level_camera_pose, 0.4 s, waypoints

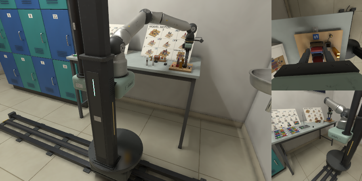R 418 301 1210, 0 100 0, -38 0 -92, 48. Base. Camera 1141, 1 44 90, 100 -2 0
R605575553500600500462500408048 B500500500

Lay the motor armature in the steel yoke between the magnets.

R597567562500600500463500407032
